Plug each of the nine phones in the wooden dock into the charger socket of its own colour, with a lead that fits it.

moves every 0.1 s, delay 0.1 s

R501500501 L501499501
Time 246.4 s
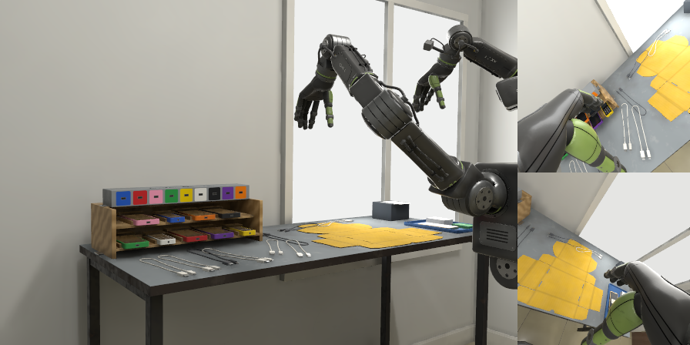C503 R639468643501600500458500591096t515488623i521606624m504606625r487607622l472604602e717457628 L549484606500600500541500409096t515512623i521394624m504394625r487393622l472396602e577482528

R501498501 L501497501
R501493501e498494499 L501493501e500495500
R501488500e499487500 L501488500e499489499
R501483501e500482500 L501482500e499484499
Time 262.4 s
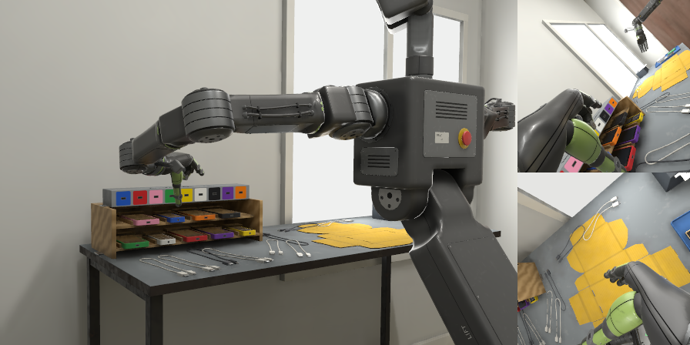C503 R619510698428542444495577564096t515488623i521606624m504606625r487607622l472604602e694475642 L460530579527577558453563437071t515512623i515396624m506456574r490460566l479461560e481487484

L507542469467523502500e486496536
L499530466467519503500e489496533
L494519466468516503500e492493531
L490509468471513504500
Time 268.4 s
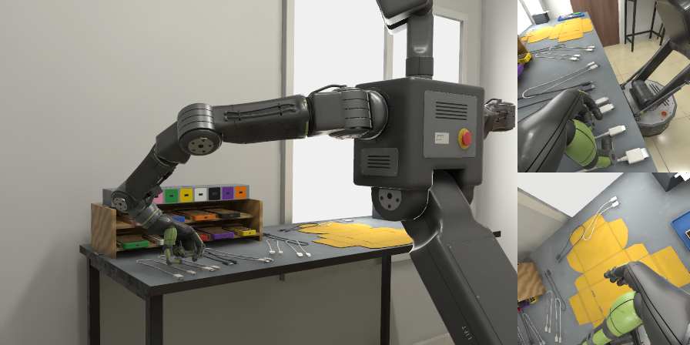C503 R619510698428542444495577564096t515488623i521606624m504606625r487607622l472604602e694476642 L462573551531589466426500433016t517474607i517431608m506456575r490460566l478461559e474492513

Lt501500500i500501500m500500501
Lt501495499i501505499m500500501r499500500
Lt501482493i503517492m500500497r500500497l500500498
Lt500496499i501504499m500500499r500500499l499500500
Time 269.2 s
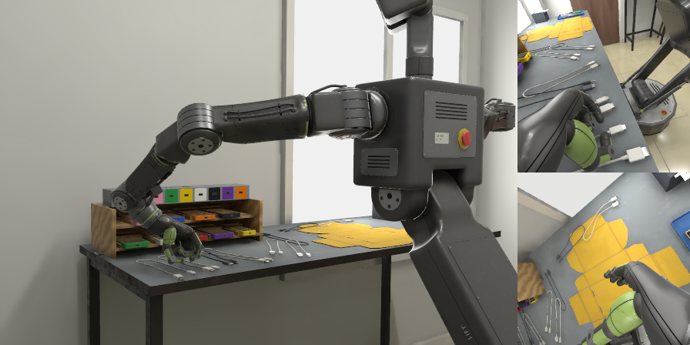C503 R619510698428542444495577564096t515488623i521606624m504606625r487607622l472604602e694476641 L462573551530589466426500433011t517471606i517435608m506457574r490460566l479461560e474492513

hold
Lt499510501i498488500
Lt498517509i498479513
Lt498520516i498478517
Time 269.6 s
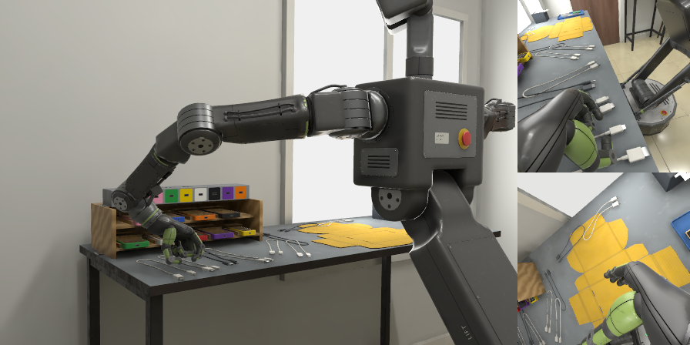C503 R619510698428542444495577564096t515488623i521606624m504606625r487607622l472604602e694476641 L462573551530589466426500433021t516478607i516428609m506457574r490460566l479461560e474492513

Lt501515515
hold
Lt500502502
Lt499501501
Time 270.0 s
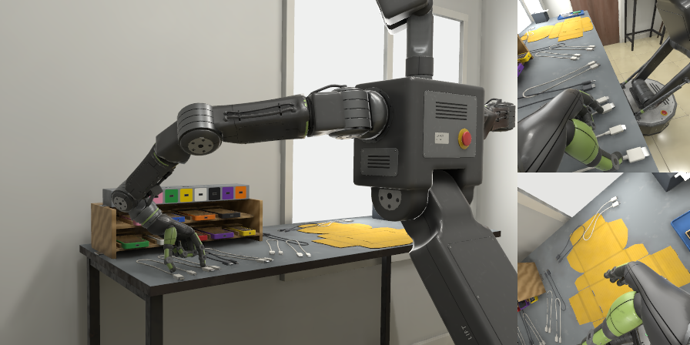C503 R619510698428542444495577564096t515488623i521606624m504606625r487607622l472604602e694476642 L462573551530589466426500433048t517496624i515409625m506457574r490460566l479461560e474492513

hold
Lt499501500
hold
hold
L508494501502501497500i500501501
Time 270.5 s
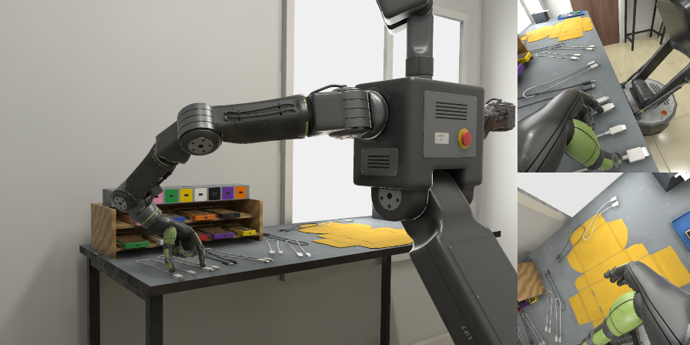C503 R619510698428542444495577564096t515488623i521606624m504606625r487607622l472604602e694476642 L462573551530589466426500433048t515496624i515409625m506457574r490460566l479461560e474492513

L515490503504501495500
L516490504505501494500
L514494503505501494500
L509501502i500499499
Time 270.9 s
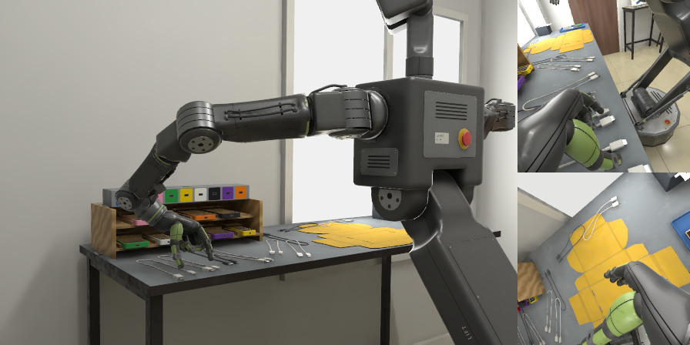C503 R620510698428542444494577564096t515488623i521606624m504606625r487607622l472604602e694476641 L468570553537589472425511435048t515496624i515410626m506457574r490460566l479461560e474492510

L503506500501500499500
L501508500
L501507499
hold
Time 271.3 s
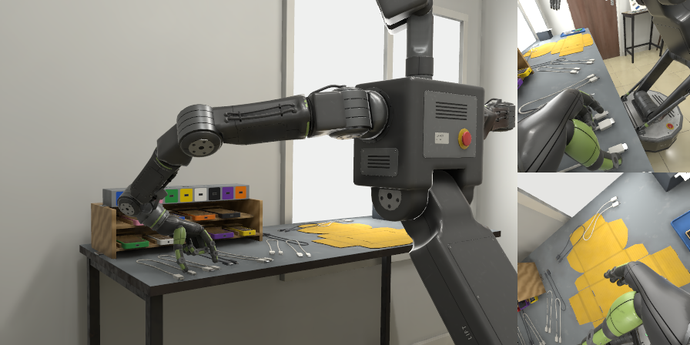C503 R619510698428542444495577564096t515488623i521606624m504606625r487607622l472604602e694476642 L469572554538588473425512435048t515496624i515409625m506457574r490460566l479461560e474493511

L500500499
hold
hold
L500500499
L500502499
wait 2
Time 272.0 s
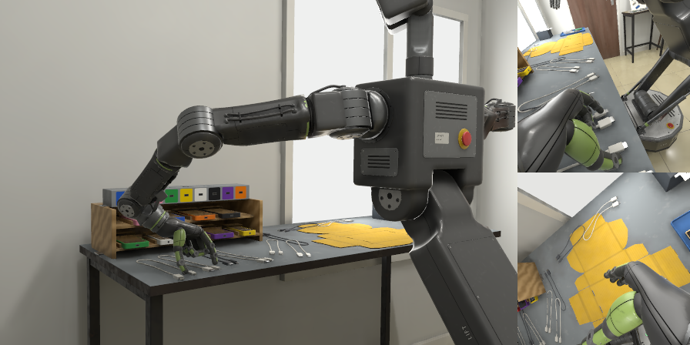C503 R620510698428542444494577564096t515488623i521606624m504606625r487607622l472604602e694476641 L469573554538588473425512435048t515496624i515409625m506457574r490460566l479461560e474494512

hold
L498501496
L495501494
L492500491t499502500
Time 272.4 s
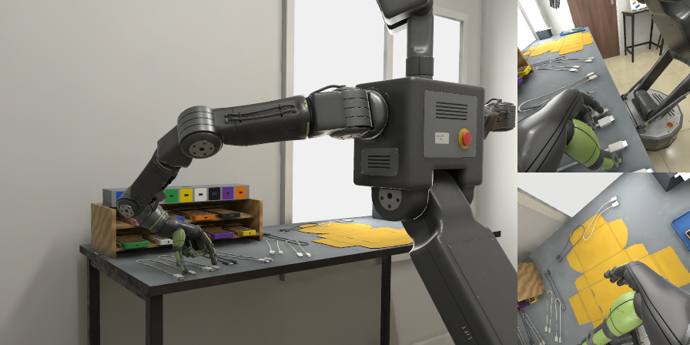C503 R620510698428542444494577564096t515488623i521606624m504606625r487607622l472604602e694476642 L468573553538588472425512435046t516494624i515409625m506457574r490460566l479461560e474494512

L490500489t498504500
L489500488
L488500488t498504499
L488500488
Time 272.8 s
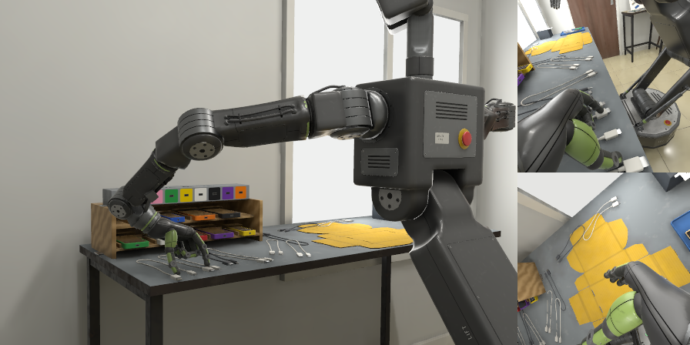C503 R620510698428542444494577564096t515488623i521606624m504606625r487607622l472604602e694476642 L463573549538589473425512435047t516495625i515409625m506457574r490460566l479461560e474495512

L490500489t498504499
L491500490
L492499492t499500499i500504496
L496495495t501492494i501512483
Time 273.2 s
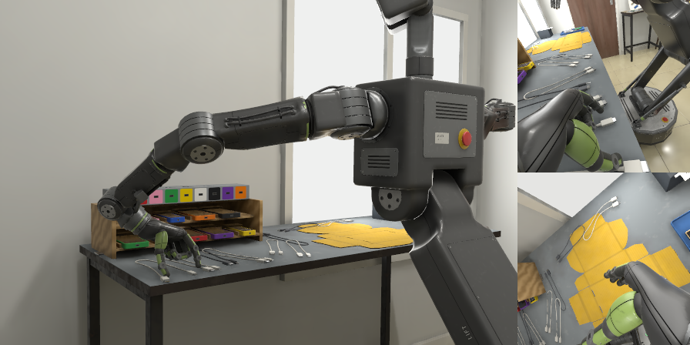C503 R620510698428542444495577564096t515488623i521606624m504606625r487607622l472604602e694476642 L459573545538589473425512435049t515497624i515410625m506457574r490460566l479461560e474497514

L500491499t502487484i501512483
L503490502t501489484i501509488
L504492505499500502500t500491489i501509497
L506497508497500504500t500491496i501511500
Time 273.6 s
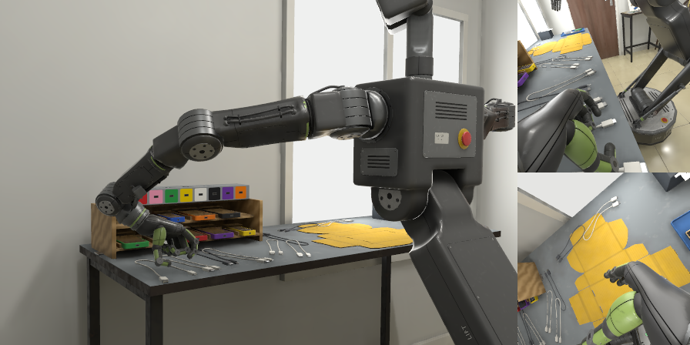C503 R619510698428542444495577564096t515488623i521606624m504606625r487607622l472604602e694476642 L459570545537589472425512435028t516484608i516424608m506457574r490460566l479461560e474495513

L507502511496500504500t501492499i501505500
L507505512496500505500
L507505511496500505500t500495498i501507497m500500499r500500499l500500499e499495504
L505503506t500501500i500502500m500499500r500501500l500501500e499496505
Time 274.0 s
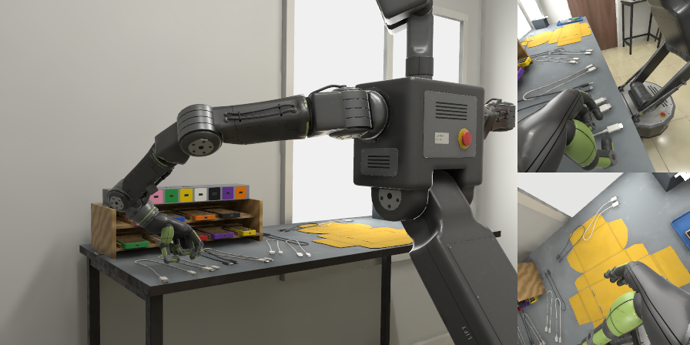C503 R619510698428542444495577564096t515488623i521606624m504606625r487607622l472604602e694476642 L462572550530589466424501435015t517474606i517433607m506457574r490460566l479461560e474492513

Lt500499500m500500501r500501500l500501500
L500499500500500501500t501495499i501505499m500500499r500500499l501500500
L500499499t502483494i503516492m500500497r500499498l501499498
Lt500496499i500503499m500500499r500499500l500499500
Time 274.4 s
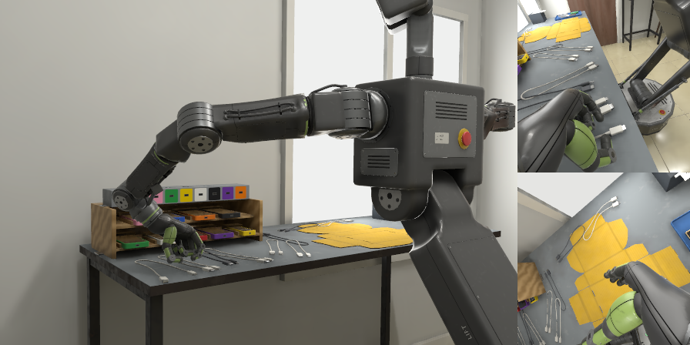C503 R619510698428542444495577564096t515488623i521606624m504606625r487607622l472604602e694476641 L462572551529589465424500435009t517471605i518438606m506457573r490460565l479461559e473492514

Lt500504502i499493503m500500502r500500501l500500501
Li498489505m500500502
Lt500505502m500500501
hold
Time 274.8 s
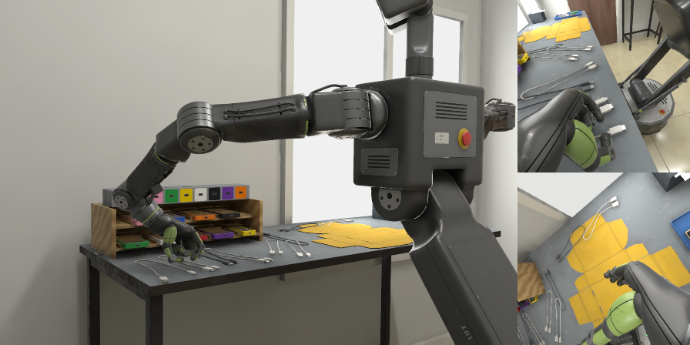C503 R619510698428542444495577564096t515488623i521606624m504606625r487607622l472604602e694476641 L462572551529589466424500435011t518471606i518434608m506457574r490460566l479461560e473492513

hold
L504502495504501503500
L507506492508501506500
L507508491508501507500
L506509493507501505500
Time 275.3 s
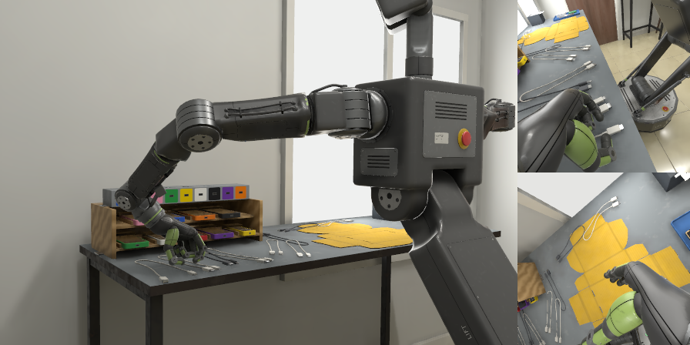C503 R619510698428542444495577564096t515488623i521606624m504606625r487607622l472604602e694476642 L463574550525592470424500435012t518472606i517434608m506457574r490460566l479461560e474490508

L503509496504501503500
L501508498
L500507499
L501506499
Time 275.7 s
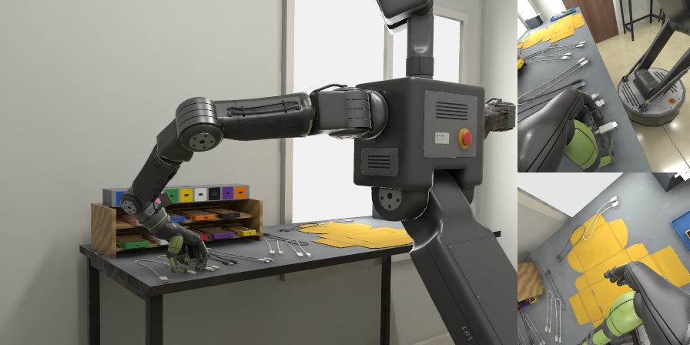C503 R619510698428542444495577564096t515488623i521606624m504606625r487607622l472604602e694476642 L464578548520595476423500436012t518472606i517434608m506457574r490460566l479461560e475491504

hold
hold
hold
hold
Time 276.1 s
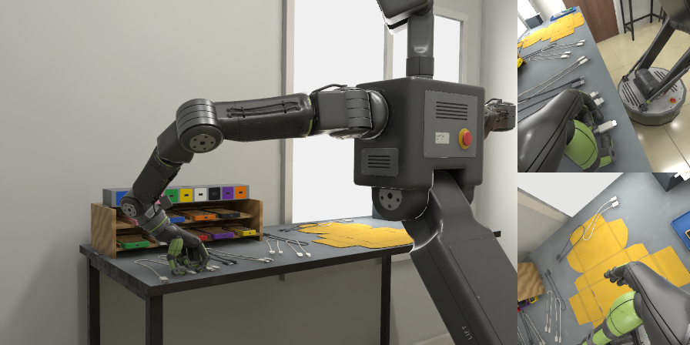C503 R620510698428542444494577564096t515488623i521606624m504606625r487607622l472604602e694476642 L464579548520595476423500436012t518472606i518435607m506457574r490460566l479461560e475491504

hold
Lt499495501i500504501
L501501499
Li500505500
Lt500497500i501505500
Li501505500
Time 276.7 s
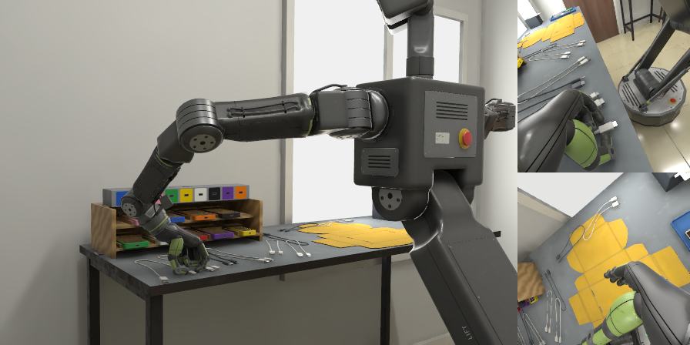C503 R620510698428542444494577564096t515488623i521606624m504606625r487607622l472604602e694476642 L465579548519595476423500436006t518468607i518438608m506457574r490460566l479461560e475491504

Li501505500
Lt499497500i500505500
Lt500496500i500503500
Lt500497498i500503498r500500499l500500499
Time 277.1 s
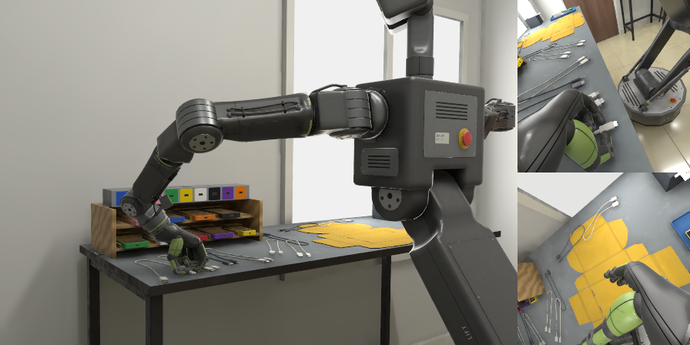C503 R620510698428542444494577564096t515488623i521606624m504606625r487607622l472604602e694476642 L464579548520595476423500436003t518467607i519443608m506457574r490460566l479461560e475491504

Lt500494496i501506496m500500497r500500497l500500497
L500501498t501491495i502510494l501500497
L499497498m500500497r500500497
L499493498t501490495i502511495m500500497r500500497l501499497
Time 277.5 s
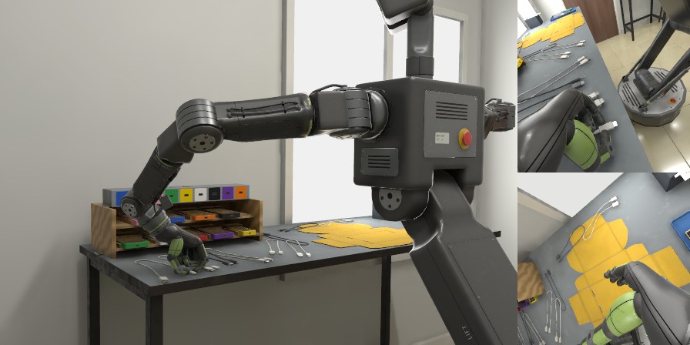C503 R620510698428542444495577564096t515488623i521606624m504606625r487607622l472604602e694476642 L465579548520595476423500436001t518466606i519443607m506457571r490460563l479461557e475491504

L501489498t501491496i502509495m500500497
L501487499t500495498i501506497m500500497r500500497l500500498
L500485500t500496498i501505497m500500497r500500497l500500498
L500484500m500500497l500500498
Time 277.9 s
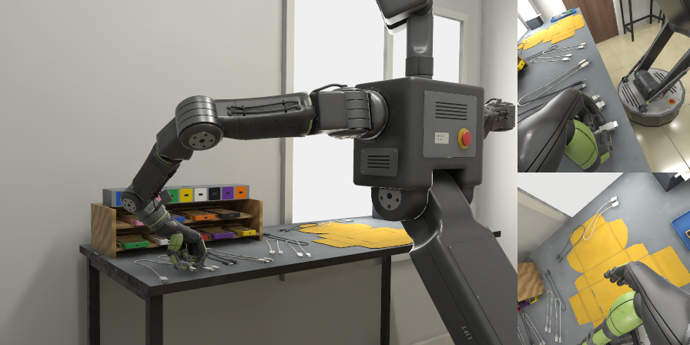C503 R619510698428542444495577564096t515488623i521606624m504606625r487607622l472604602e694476642 L464576548520595476423500436001t518466606i519443608m506456568r490460560l479460554e475489502

L501489499m500500497r500499498l500499498
Lm500500497
L500499499
Lm500499498r499499499l500499499
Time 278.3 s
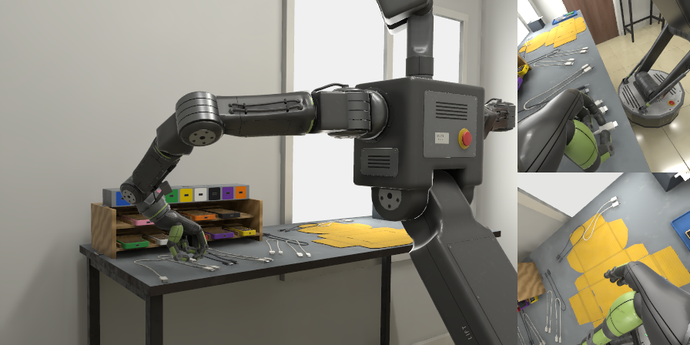C503 R619510698428542444494577564096t515488623i521606624m504606625r487607622l472604602e694476642 L465571548520595476423500436001t518466606i518443608m506456564r490459558l479460552e475488500

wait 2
Lr500499499
hold
L499499501t500494497i501506496r500498499
L491498506t500493497i501507496
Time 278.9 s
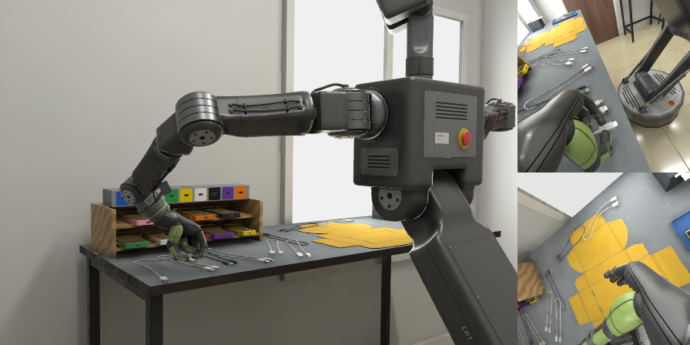C503 R619510698428542444495577564096t515488623i521606624m504606625r487607622l472604602e694476642 L464571548520595476423500436002t518466606i518443608m506455562r490458556l478459551e475488500

L485497510500501500500
L485497511501507500500
L488497509501514500500
L491497507500522500500
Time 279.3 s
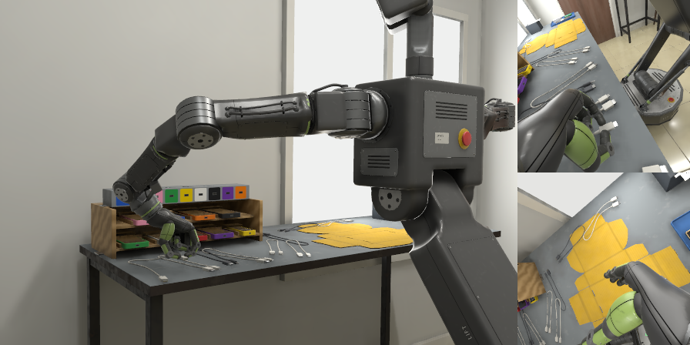C503 R619510698428542444495577564096t515488623i521606624m504606625r487607622l472604602e694476642 L458570553517595475417501445002t518466606i518443608m506455562r490457556l478459551e474490511

L493498505500527500500
L494498505501530499500t501492496i502508495
L494497505501530499500t501493497i502508496
L494497505501530500500t501492496i502508495e502498529
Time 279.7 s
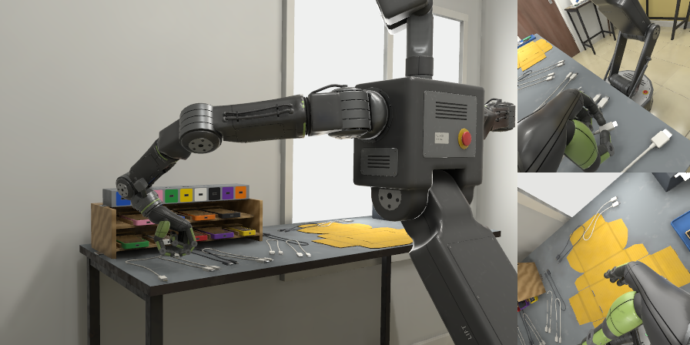C503 R619510698428542444495577564096t515488623i521606624m504606625r487607622l472604602e694476641 L454570555506596471401502486002t518466606i519443608m506455562r490457556l478459551e474492525

L494498505501530500500t500493497i501507496
L494498505500530500500
L494497504500530500500
L493497504501530500500
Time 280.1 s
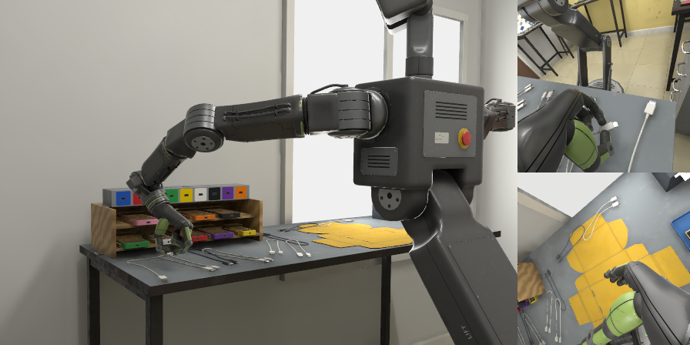C503 R620510698428542444495577564096t515488623i521606624m504606625r487607622l472604602e694476641 L451569558494596472403501526002t518466606i519443608m506455562r490457556l478459551e474491533

L493498504501530499500
L494498504501530499500
L494498504500530500500
L493498504500530500500
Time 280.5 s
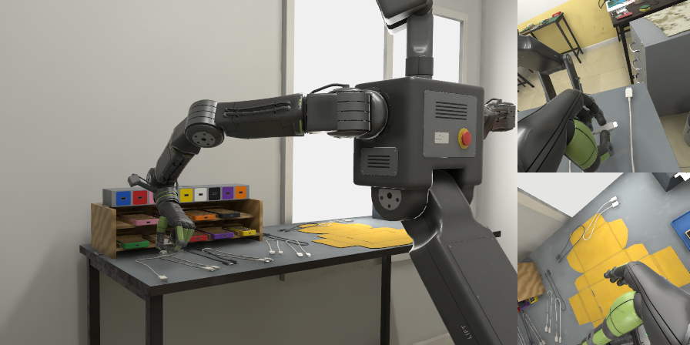C503 R620510698428542444494577564096t515488623i521606624m504606625r487607622l472604602e694476641 L448569560483596479426501567002t518466606i519443608m506455562r490457556l478459551e475488536

L493498504501530499500
L493498503500530499500
L493498503500530499500
L492498503500530499500e497495492
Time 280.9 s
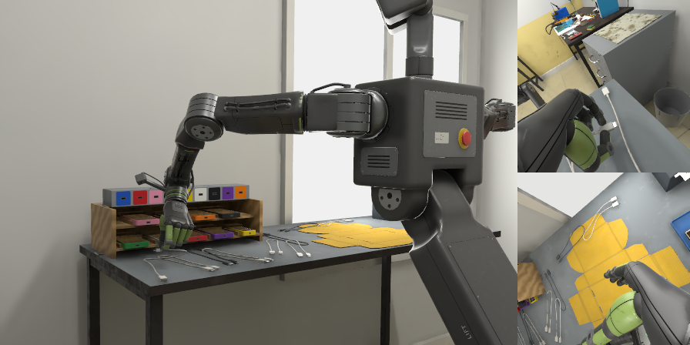C503 R620510698428542444494577564096t515488623i521606624m504606625r487607622l472604602e694476641 L444568562476596489464502593002t518466606i519443608m506455562r490457556l478459551e475484536

L492498503499529499500e497500488
Re499495500 L492498504499529499500e497501485
L493499504500530499500e497501483
L492499503500530499500e497500480
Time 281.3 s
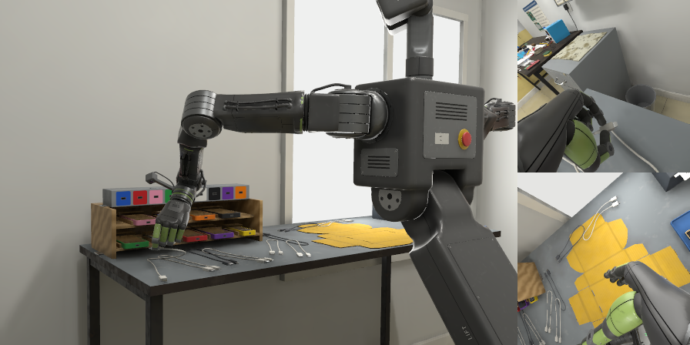C503 R619510698428542444494576564096t515488623i521606624m504606625r487607622l472604602e694475641 L440568565475597501515502599002t517466606i519443608m506455562r490457556l478459551e473483529

L492498503500530499500e497499479
Re499497501 L492497504500530499500e499502476
L492498504500530499500
L491500504500529499500t502492496i501508495
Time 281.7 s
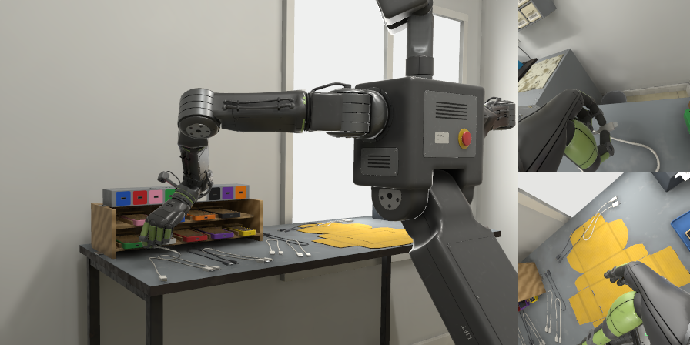C503 R620510698428542444495577564096t515488623i521606624m504606625r487607622l472604602e694474641 L437567567479597510553502585002t517466606i519443608m506455562r490457556l478459551e473484521

L489500507500528499500t502493497
L486503513500522500500t501492496
L484506519500514500500
L485507522t501490495i502509494
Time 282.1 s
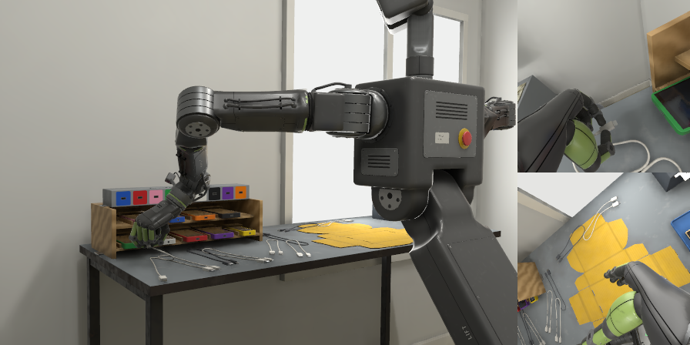C503 R620510698428542444494576564096t515488623i521606624m504606625r487607622l472604602e694474641 L432569572485597517580502559002t518466607i519444608m506455562r490457556l478459551e473483515

L486507520t501489494i502511493
L489506516t501490495i502510494
L492504512t500493497i501507496m500499500
L496501505
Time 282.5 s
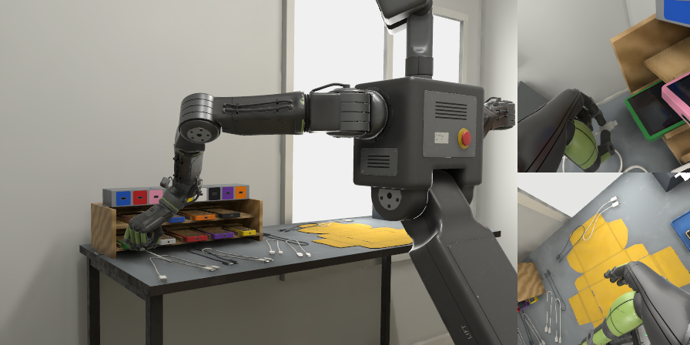C503 R619510698428542444495577564096t515488623i521606624m504606625r487607622l472604602e694474641 L426572582486598517582502557002t518466607i519444608m506455562r490457556l478459551e473486525

hold
hold
L500499499
hold
hold
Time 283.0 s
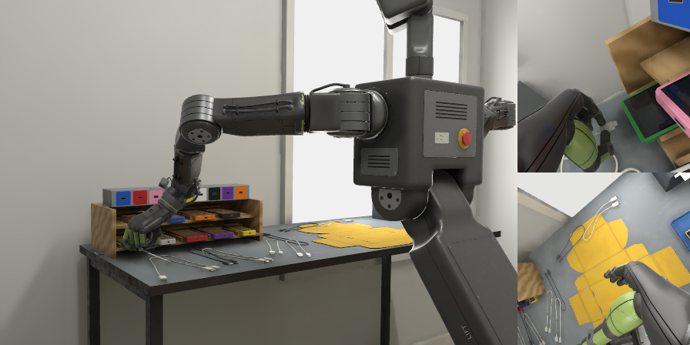C503 R620510698428542444495577564096t515488623i521606624m504606625r487607622l472604602e694474641 L425572582486597517582502557002t518466607i519444608m506454562r490457556l478459551e473486526

L500498502500501500500
L500497505
L500496507500501500500
L500496506500501500500
L500497505
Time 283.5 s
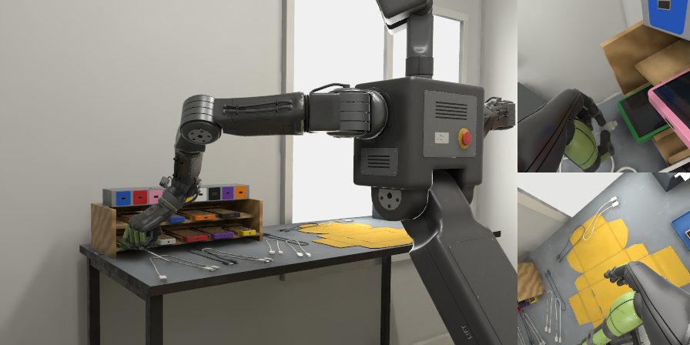C503 R620510698428542444495577564096t515488623i521606624m504606625r487607622l472604602e694474641 L425571584486597517583502556002t518466607i519444608m506454562r490457556l478459551e473486528

L499498504
L498499502
hold
hold
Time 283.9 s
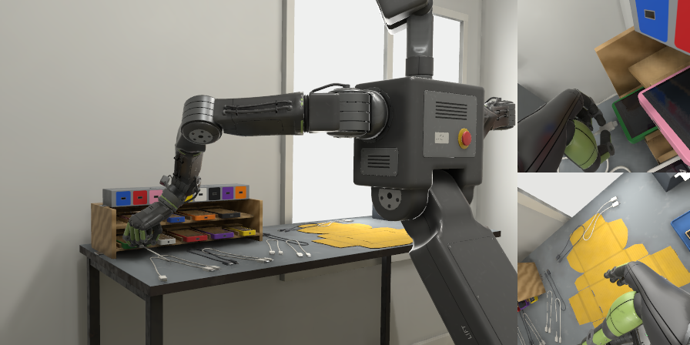C503 R620510698428542444495577564096t515488623i521606624m504606625r487607622l472604602e694474641 L425571586486597518583502556002t518466607i519444608m506454562r490457556l478459551e474486529

hold
L500499500
L500500501
L500500502
L499499502499500500500
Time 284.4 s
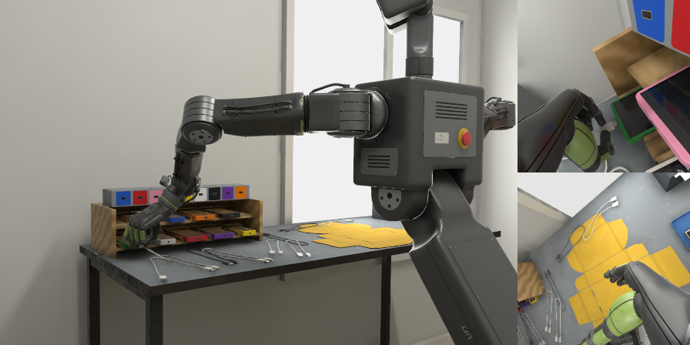C503 R620510698428542444495577564096t515488623i521606624m504606625r487607622l472604602e694474641 L425571587486597518583502556002t518466607i519444608m506454562r490457556l478459551e474487530

L498499502498499502500
L499499502498497503500
L499499502500495501500t502491496i502509495
L499499502502495498500t502489495i502510494
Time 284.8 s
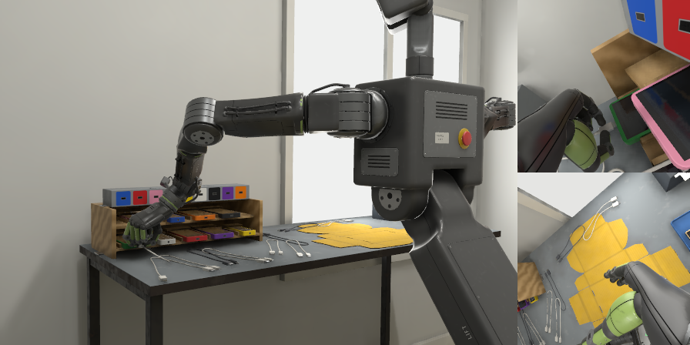C503 R620510698428542444495577564096t515488623i521606624m504606625r487607622l472604602e694474641 L424571588483598515580505559002t517466607i519444608m506454562r490457556l478459551e474487533

L499499502502497497500t502488494i502512493
Lt502486493i502513492
Lt503485491i502514490
Lt503484491i499515490
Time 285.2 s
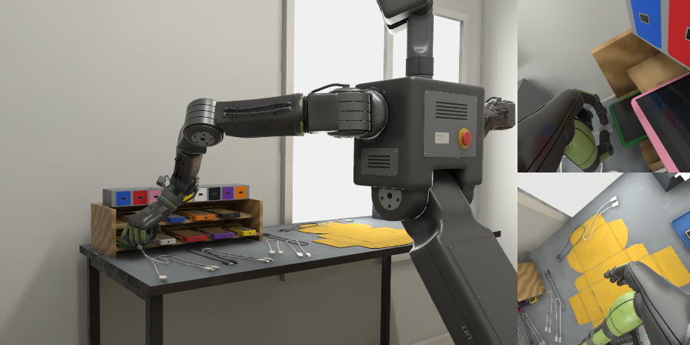C503 R619510698428542444495577564096t515488623i521606624m504606625r487607622l472604602e694474641 L424571588485598516579502562001t516465607i523444608m506454562r490457556l478459551e474488533

Lt504484491
Lt504488493i502510493
Lt503489493i502508495
Lt502487492i501509495
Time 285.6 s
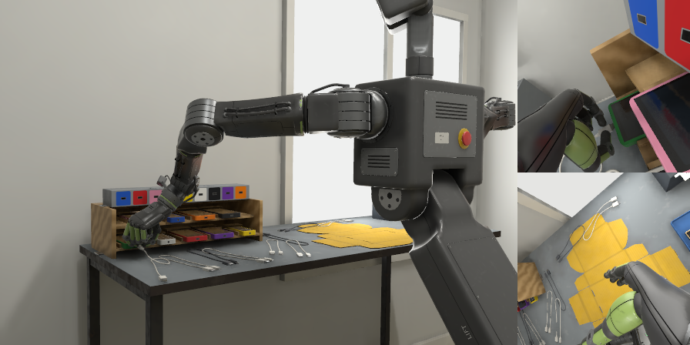C503 R620510698428542444495577564096t515488623i521606624m504606625r487607622l472604602e694474641 L424571588486598516579502561002t518467608i521445606m506454562r490457556l478459551e474488534

Lt502486491i500509496
L502499497500502500500t502490494i500505499m500500499r500500499l500499499
L504499492500506500500
L504499491500506500500t501491494i499504499
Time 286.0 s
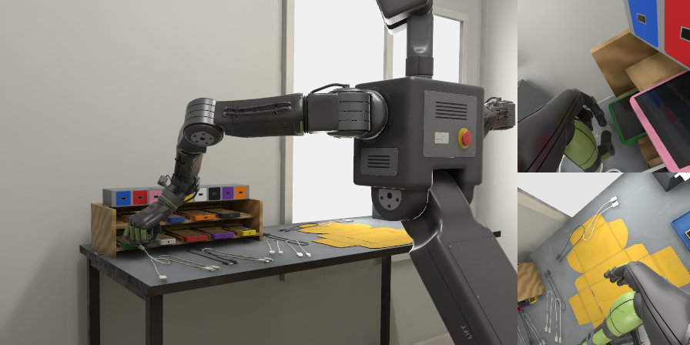C503 R620510698428542444495577564096t515488623i521606624m504606625r487607622l472604602e694474641 L425571587486598516582502558002t519467608i520445607m506454562r490457555l478458550e474487531

L502499494501503500500m500500501
hold
Li501506496r500500501
hold
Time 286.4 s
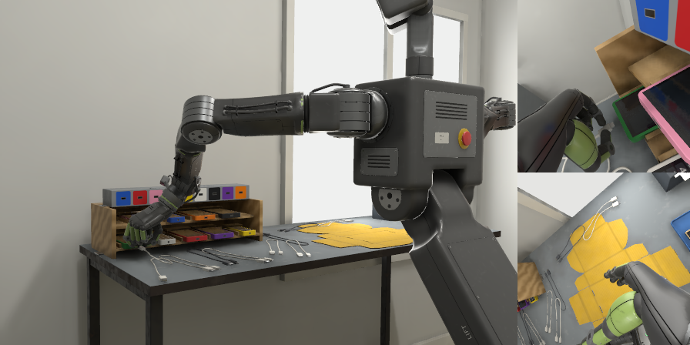C503 R620510698428542444495576564096t515488623i521606624m504606625r487607622l472604602e694474641 L425571586487598518583501556002t519466606i518443608m506454562r490457555l478458550e474487529

hold
hold
L499499498
hold
hold
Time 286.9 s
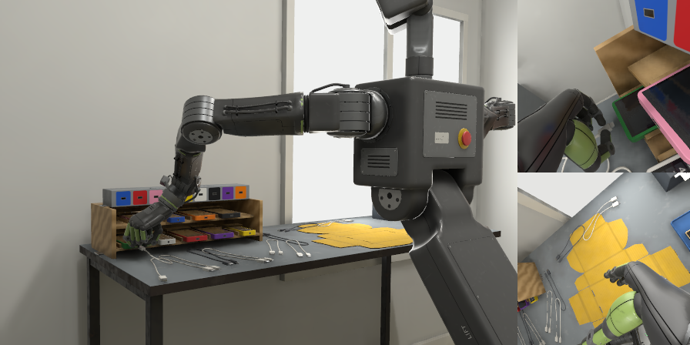C503 R620510698428542444495577564096t515488623i521606624m504606625r487607622l472604602e694474641 L425571586487598518583501556002t519466606i518443608m506454563r490457556l478458550e474487529

hold
L500499501500503500500
L499499502500506500500
L498498502500506501500
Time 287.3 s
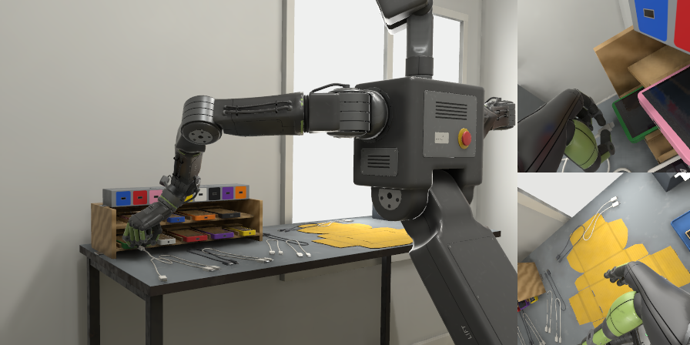C503 R620510698428542444495577564096t515488623i521606624m504606625r487607622l472604602e694474641 L425571586487598518584501554002t519466606i518443608m506454563r490457556l478458550e474487529

L498498502500505501500
L499499501500503500500
hold
L500499499t500493497i501507496l500501501
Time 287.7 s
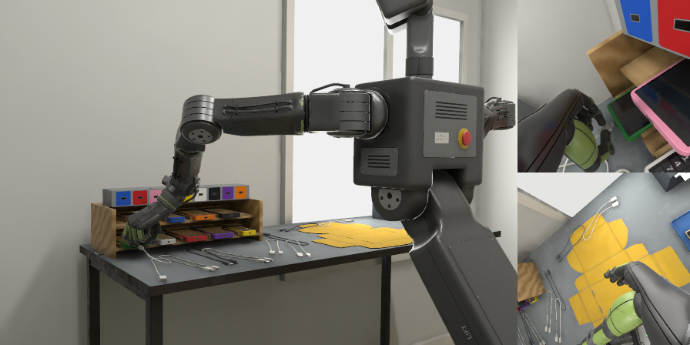C503 R620510698428542444495577564096t515488623i521606624m504606625r487607622l472604602e694474641 L424571588488598518588502548002t519466606i518443608m506454563r490457556l478458550e473486528

hold
hold
L500499500500500501500
L499498501499500502500
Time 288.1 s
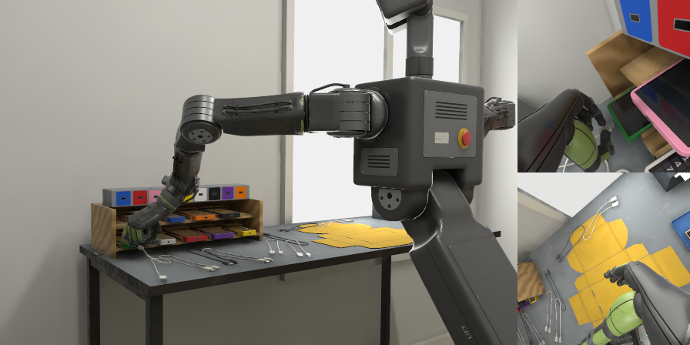C503 R620510698428542444495577564096t515488623i521606624m504606625r487607622l472604602e694474641 L424571588488598518588502548002t518466607i518443608m506454563r490457556l478459551e473486528

L499499501
L499499502
L499499502499498502500t501492496i502508496
L499498502498496503500
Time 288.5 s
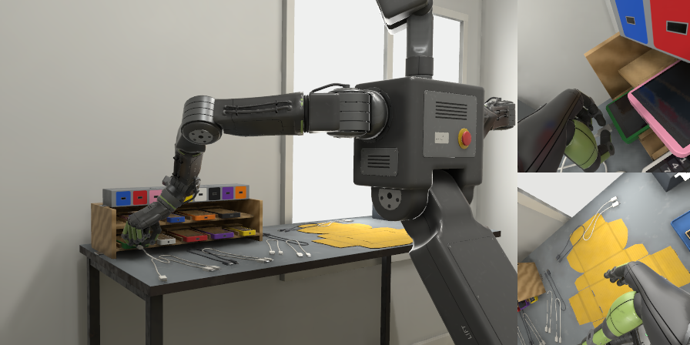C503 R620510698428542444495577564096t515488623i521606624m504606625r487607622l472604602e694474641 L423570588486597517588504548002t518466607i518443608m506454563r490457556l478459551e474487529

L499498502500496501500t501491495i502509495
L499499503502496498500t501489494i501510494
L499499501502497497500t502490495i501509495r500500499
L500499500t501492496i501508496
